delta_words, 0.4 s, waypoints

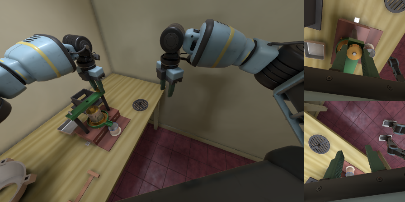R 65 292 358, 0 100 0, 49 0 -87, 46. L -280 331 423, 0 100 1, 94 0 -33, 30. Base. Head -12 45. Camera 572, 0 71 71, 100 0 0

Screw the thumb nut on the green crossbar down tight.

R right 0 tipaway 0 L ccw 1 close 10 E501500
